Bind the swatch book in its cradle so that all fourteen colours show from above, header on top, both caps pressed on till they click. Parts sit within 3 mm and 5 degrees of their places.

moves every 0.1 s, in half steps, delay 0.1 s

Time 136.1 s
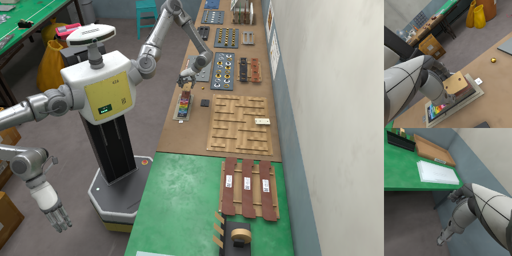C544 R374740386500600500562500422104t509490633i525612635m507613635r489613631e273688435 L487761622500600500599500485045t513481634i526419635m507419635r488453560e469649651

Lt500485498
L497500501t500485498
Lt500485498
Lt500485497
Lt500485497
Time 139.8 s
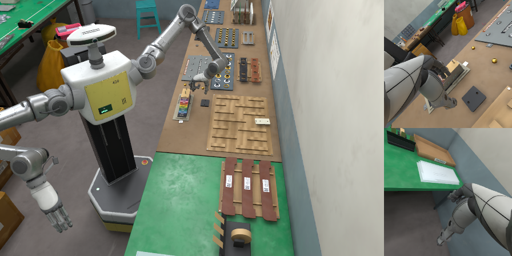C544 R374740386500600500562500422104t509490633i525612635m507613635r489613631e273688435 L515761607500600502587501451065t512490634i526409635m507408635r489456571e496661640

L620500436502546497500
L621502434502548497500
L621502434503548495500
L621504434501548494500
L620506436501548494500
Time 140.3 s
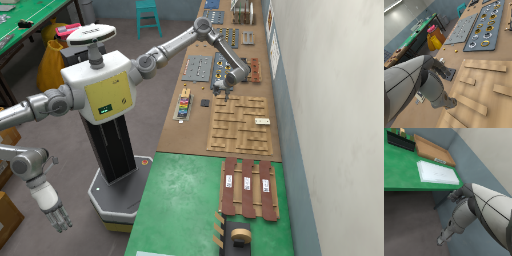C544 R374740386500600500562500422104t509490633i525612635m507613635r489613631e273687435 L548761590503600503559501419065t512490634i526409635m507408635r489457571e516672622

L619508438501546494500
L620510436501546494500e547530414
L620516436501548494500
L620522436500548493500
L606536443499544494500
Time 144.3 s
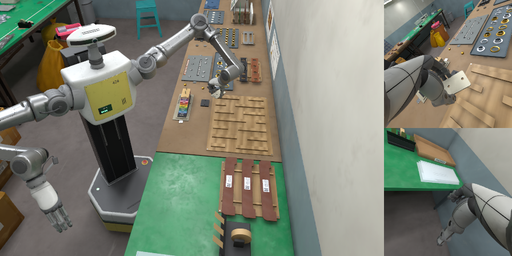C544 R374740386500600500562500422104t509490633i525612635m507613635r489613631e273687435 L528757599507600507577499437045t513481634i526419635m507419636r489454560e503664635

L376500562498452503500t501485498e417464557
L378502560501454503500t501485498e414462550
L379504561501454503500t501486498m499507498e411464544
L390508556498458503500t501486498e413466538
L403512550498462503500t501485498e425470526
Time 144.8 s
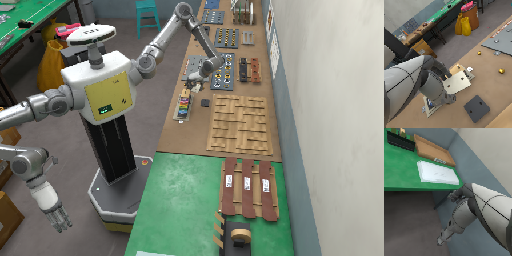C544 R374740386500600500562500422104t509490633i525612635m507613635r489613631e273688435 L496758615503600508596499473045t513481634i526419635m506419635r489454560e479654649

L428520535499472502500t501485497i499507499m500507498e451482514
L456522522499482502500t501485497
L480514513t501485497
L491506506t501486498
L496502502500498500500t501486498
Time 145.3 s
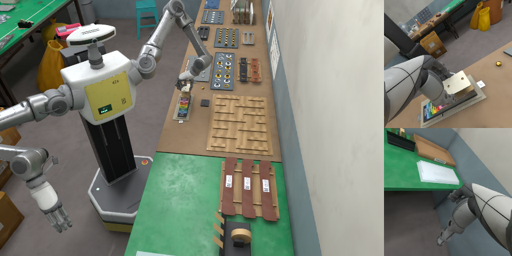C544 R374740386500600500562500422104t509490633i525612635m507613635r489613631e273688435 L485762620501600508599500488045t513481634i526419635m507419635r489454560e472651651

Lt501486498
L499498502t501485498
Lt501485498
Lt501485498
L499508502t501485497
L499514502t501485497
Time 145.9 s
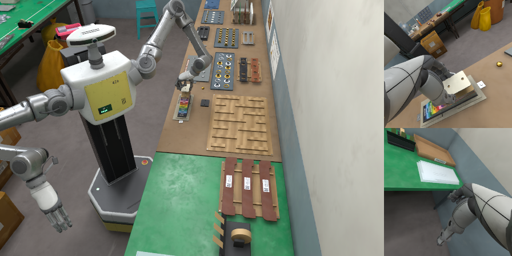C544 R374740386500600500562500422104t509490633i525612635m507613635r489613631e273688435 L485763620501600508599500488045t513481634i526419635m507419635r489454560e472651651

L499514502t501485497
L499514502t501485498
L499514502t500485498
L499516502t500485498
L499518502t500485497
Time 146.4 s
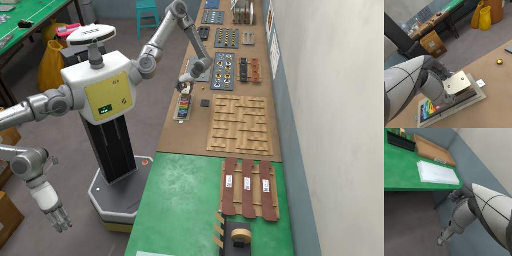C544 R374740386500600500562500422104t509490633i525612635m507613635r489613631e273688435 L485767620501600508599500488045t513481634i526419635m507419635r489454560e476653649

L497518501t500485497
L499512502t500485497
L499508502t500485498
Lt500485498
Lt500485498
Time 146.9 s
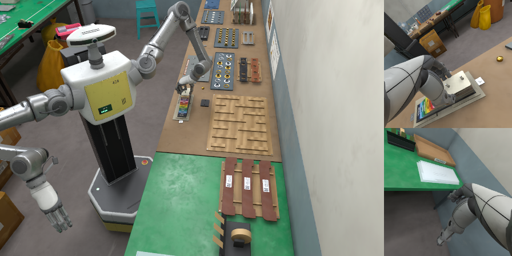C544 R374740386500600500562500422104t509490633i525612635m507613635r489613631e273688435 L485771620501600508599500488045t513481634i526419635m507419635r489454560e479654649

Lt500485497
Lt500485497
Lt500489499i499505500m500505499
Lt500496500i500502500m500502500
Lt500501500i500500499m500499500
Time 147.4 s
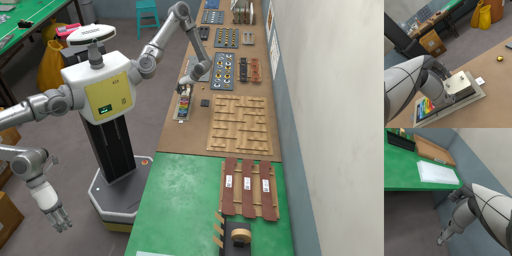C544 R374740386500600500562500422104t509490633i525612635m507613635r489613631e273688435 L485771620501600508599500488046t513481634i526419636m507419635r489454560e479654649

Li500499500
Li500499500m500499500
L499494502t500501500i500499500m500499500
L499490502t500503500i500497500m500497500
L497482501t499506500i500494500m500494500r500501503e483498508
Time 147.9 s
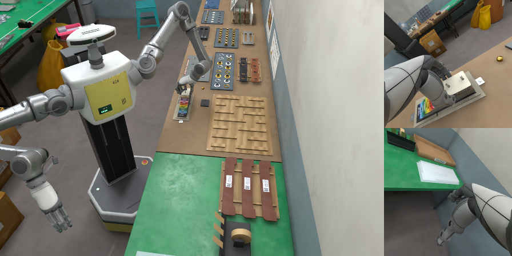C544 R374740386500600500562500422104t509490633i525612635m507613635r489613631e273688435 L485770620501600508599500488051t513484634i526417635m507416635r489454560e478654649

L497478501t499508500i500491500m500491500r500501506
L499484502i500492500m500492500r500501507
Lr500501506
Lr500501505
Lr500501503
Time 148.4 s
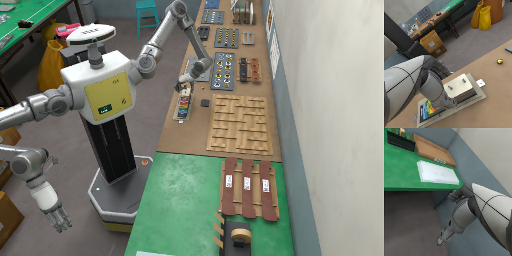C544 R374740386500600500562500422104t509490633i525612635m507613635r489613631e273688435 L485767620501600508599500488069t512491634i526407635m507406635r489456569e475653650

Lr500501502
hold
Lt500501500i499499500m500501500
Lt499505501i497494501m499513496
Lt498511501i494488501m498536478
Lt498515499i493485499m499541458
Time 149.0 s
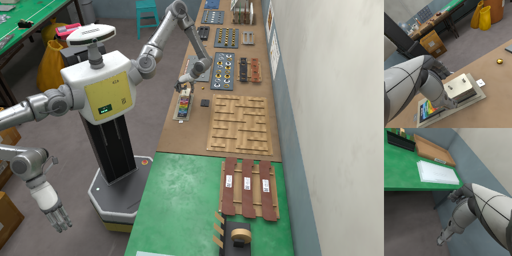C544 R374740386500600500562500422104t509490633i525612635m507613635r489613631e273688435 L485767620501600508599500488070t511498635i523399637m505426628r489457571e475653650

Lt498512498i493489498m501528457
hold
hold
Li500499500m501500494
hold
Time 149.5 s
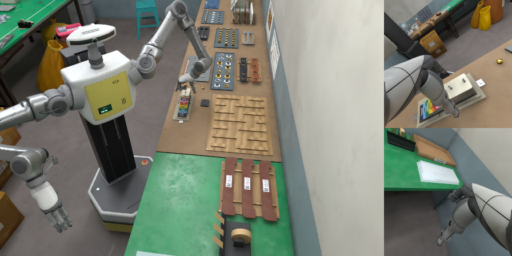C544 R374740386500600500562500422104t509490633i525612635m507613635r489613631e273688435 L485767620501600508599500488072t509510633i516389635m506453585r489457571e475653650

L504490500t501495501i500504501
L514472500t501491501i500508501m500500499
L528466496497500501500t502489500i500510500
L545476493t502490500i500510500
L558488489496502500500t502491498i500509498
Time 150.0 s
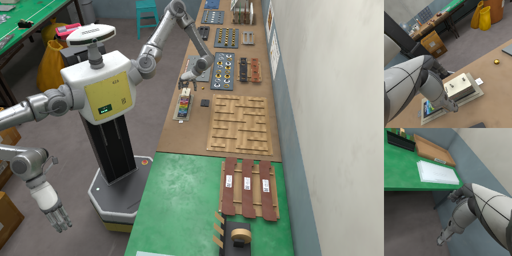C544 R374740386500600500562500422104t509490633i525612635m507613635r489613631e273688435 L491761619501600507599500488055t511497634i516401635m507453581r489457571e475652650

L563496490494502501500t502491495i500510495
L560502490494502501500t501495497i500505497
L559510492496502500500t501496498i500502499e537522490
L555518492497502498500t500492499i500508499m500500498r500500499
L552526492496502500500t500499499i500501499m499500500r500500501
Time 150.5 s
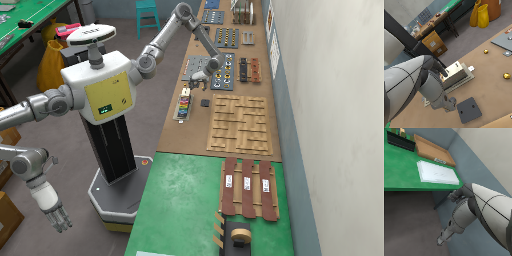C544 R374740386500600500562500422104t509490633i525612635m507613635r489613631e273688435 L508763616500600502599500487038t513486630i516412632m507453580r489457571e485658647

L544536494t500496500i501504500m500500499r500499500
L534548495498502499500t500488498i501511498m500500497r500499497
L524554496t500502499i500498498m500500501r499500500
L513556498t499501500i500499500m500500501r500501500
L506554499498500499500t499508500i499492500m500500502r500501502
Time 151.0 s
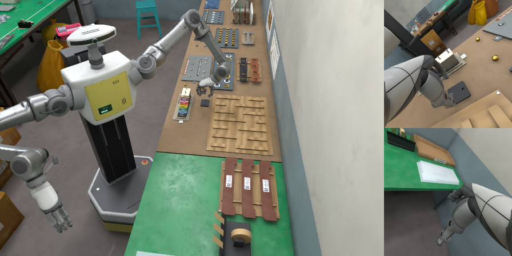C544 R374740386500600500562500422104t509490633i525612635m507613635r489613631e273688435 L517776615499600501599501486033t514483629i517415630m507453580r489457570e498664640

L502546501
L499532502r500500501
L497516501
L497504501
hold
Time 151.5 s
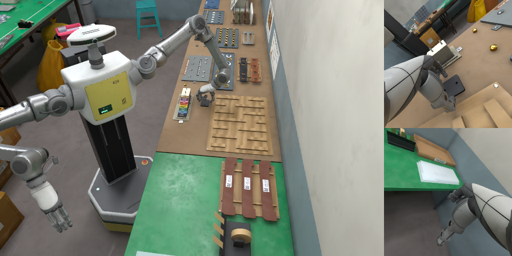C544 R374740386500600500562500422104t509490633i525612635m507613635r489613631e273688435 L517784614499600500599501486038t513487629i516412630m507453580r489457572e503667637

hold
L497512498t501497496i500503496
L496522495t501494494i500506494
L498516496t502491495i501509495
Lt502491497i501504498
Lt499498502
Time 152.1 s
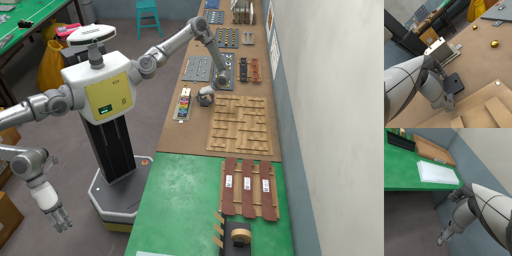C544 R374740386500600500562500422104t509490633i525612635m507613635r489613631e273688435 L517787614499600500599501486029t514481623i516418624m507453580r489457572e505668635

Lt499500504i500504500m500500498r500499498
L499502502t499499502i500505499m500500497r500500497
Li500504498m500500497r500500497
L500502500t500497499r500500498
L500500500t500497499m500500499
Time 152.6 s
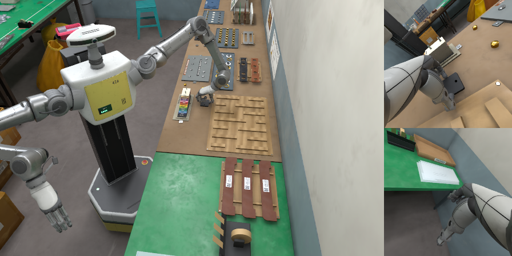C544 R374740386500600500562500422104t509490633i525612635m507613635r489613631e273688435 L517787614500600500599500486029t514481625i516419623m507453577r489456568e504668635

L499498502
L499498502t500497500m500500499
L499496502t500496499i501505500
hold
L498496499
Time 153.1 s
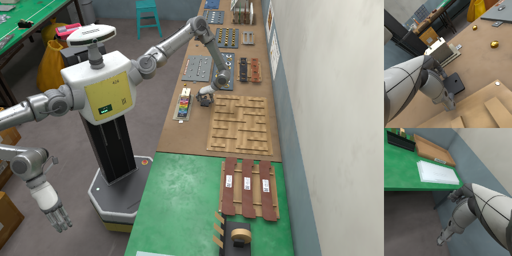C544 R374740386500600500562500422104t509490633i525612635m507613635r489613631e273688435 L517787614500600500599500486028t514480625i517420624m507453576r489456568e504668635

L498496499t500495498i500506499r500500499
L499492502t500494497i500506498m500500499
L499482502t501492497i501507498r500499499
L497458501t500491498i501508498m500500499r500499499
L493430503t500490498i501510497m500500499r500499499
